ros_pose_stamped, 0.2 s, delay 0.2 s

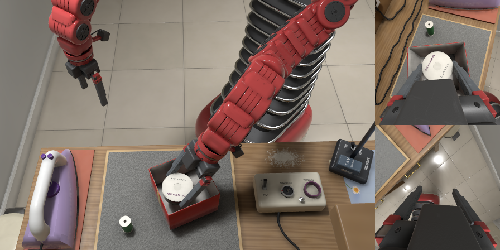R 715 -138 118, 0 0 -100, 0 -100 0, 80. L 748 227 86, 49 -21 -85, -39 -92 0, 74. Camera 995 512 878, -41 -41 -82, -69 72 -1
right_pose: {position: {x: 0.7148, y: -0.1378, z: 0.1182}, orientation: {x: -1.000, y: 0.000, z: 0.001, w: 0.000}}
right_gripper: {position: 0.0800}
left_pose: {position: {x: 0.7478, y: 0.2273, z: 0.0859}, orientation: {x: 0.943, y: -0.189, z: 0.269, w: 0.056}}
left_gripper: {position: 0.0744}

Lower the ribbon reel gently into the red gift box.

right_pose: {position: {x: 0.7148, y: -0.1379, z: 0.1182}, orientation: {x: -1.000, y: 0.000, z: 0.001, w: 0.000}}
left_pose: {position: {x: 0.7472, y: 0.2270, z: 0.0393}, orientation: {x: 0.942, y: -0.189, z: 0.270, w: 0.056}}
left_gripper: {position: 0.0720}
